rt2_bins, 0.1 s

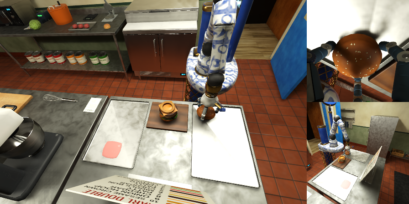R 373 -3 41, 1 0 -100, 16 -99 0, 99, tips 0 -59 146, 49 28 147, -50 28 146. Base. Camera 924 -136 755, -62 -20 -75, -19 98 -10

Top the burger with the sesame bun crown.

0 128 128 133 128 128 128 84 128 129 128 128 128 128 128 128 128 128 128 128
